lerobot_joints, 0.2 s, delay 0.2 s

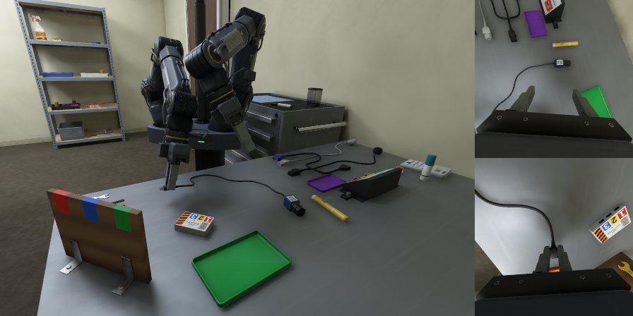R joints -44 76 -25 54 -8 53 89, 606 105 52, 29 -10 -95, 74 65 16, 15. L joints -5 43 0 71 -50 80 -48, 569 311 182, -4 49 -87, 93 33 14, 76. Torso joints 497. Camera 1152 382 372, -92 -15 -37, -17 99 3
{"right_j1.pos": -44.2, "right_j2.pos": 76.1, "right_j3.pos": -25.3, "right_j4.pos": 53.8, "right_j5.pos": -7.9, "right_j6.pos": 53.0, "right_j7.pos": 89.0, "right_grip.pos": 13, "left_j1.pos": -5.0, "left_j2.pos": 43.1, "left_j3.pos": -0.1, "left_j4.pos": 70.6, "left_j5.pos": -49.6, "left_j6.pos": 80.3, "left_j7.pos": -48.1, "left_grip.pos": 69, "t1.pos": 497.4}

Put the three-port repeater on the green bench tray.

{"right_j1.pos": -49.7, "right_j2.pos": 68.0, "right_j3.pos": -26.9, "right_j4.pos": 75.1, "right_j5.pos": -14.3, "right_j6.pos": 32.5, "right_j7.pos": 82.2, "right_grip.pos": 0, "left_j1.pos": -6.4, "left_j2.pos": 47.3, "left_j3.pos": -0.1, "left_j4.pos": 67.7, "left_j5.pos": -51.1, "left_j6.pos": 80.1, "left_j7.pos": -49.2, "left_grip.pos": 69, "t1.pos": 497.4}
